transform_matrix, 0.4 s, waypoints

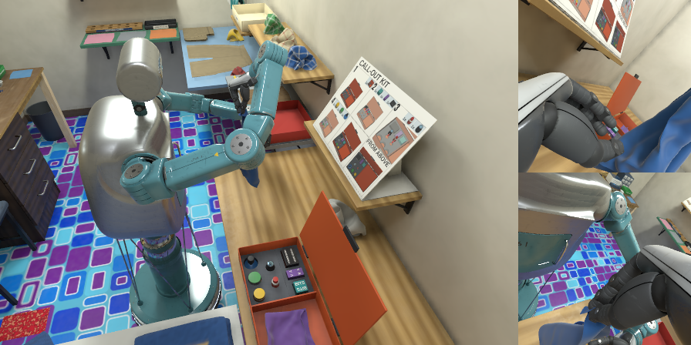R 385 -25 460, -6 -6 -100, -61 79 0, 0, tips 13 39 125, 21 45 124, 4 48 126. L 457 67 239, -55 -83 -9, -84 55 0, 16, tips 15 -31 124, 21 -62 125, 4 -62 125. Base. Camera 234 -949 1012, 17 73 -66, 97 -23 0
right matrix: -0.791 -0.608 -0.064 0.385 -0.606 0.794 -0.055 -0.025 0.085 -0.005 -0.996 0.460; gripper: 0.000; thumb: 0.013 0.039 0.125; index: 0.021 0.045 0.124; middle: 0.004 0.048 0.126
left matrix: -0.052 -0.836 -0.546 0.457 -0.071 0.549 -0.833 0.067 0.996 -0.005 -0.088 0.239; gripper: 0.016; thumb: 0.015 -0.031 0.124; index: 0.021 -0.062 0.125; middle: 0.004 -0.062 0.125
base: 0.000 0.000 0.000

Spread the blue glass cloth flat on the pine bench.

right matrix: -0.793 -0.607 -0.054 0.385 -0.605 0.795 -0.048 -0.025 0.072 -0.006 -0.997 0.460; thumb: 0.019 0.070 0.111; index: 0.018 0.028 0.115; middle: 0.005 0.037 0.120
left matrix: -0.052 -0.836 -0.546 0.459 -0.071 0.549 -0.833 0.070 0.996 -0.005 -0.088 0.239; gripper: 0.023; thumb: 0.015 -0.026 0.124; index: 0.021 -0.067 0.125; middle: 0.004 -0.067 0.125
